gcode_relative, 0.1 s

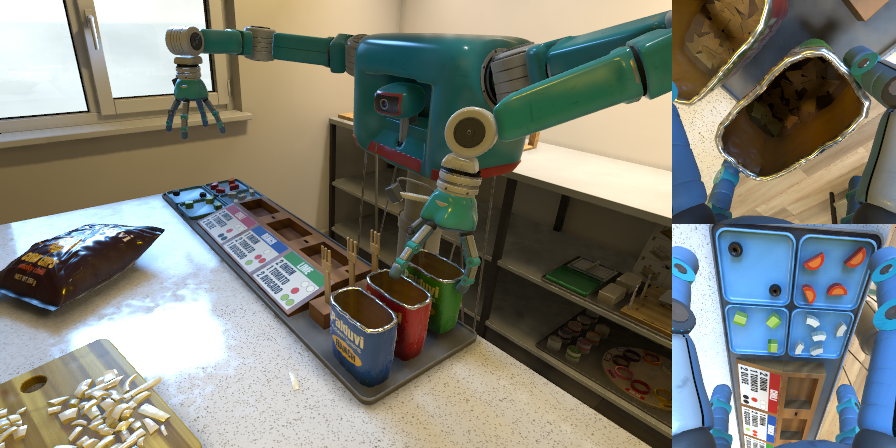R 517 -338 194, 0 0 -100, -83 55 0, 126, tips 0 -73 123, 72 0 123, 0 72 123, -72 0 123. L 327 412 107, 20 3 -98, 12 -99 0, 95, tips 0 56 123, 88 0 115, 0 -52 124, -87 0 116. Base. Camera 741 835 449, -44 -79 -42, -88 48 2

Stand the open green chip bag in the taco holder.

T2 G91 G1 X-0.3 Y-0.3 Z23.4 A0.0 B0.0 C0.0 S80.1
